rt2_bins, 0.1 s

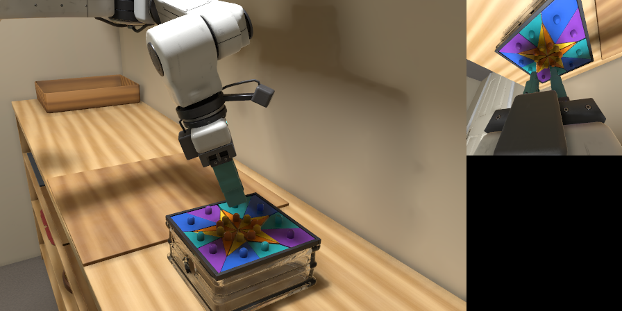R 719 -287 162, 31 -14 -94, 44 90 1, 27. Base. Camera 422 -757 440, 49 79 -37, 85 -52 2

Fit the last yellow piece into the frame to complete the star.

0 127 132 137 135 144 129 85 128 128 128
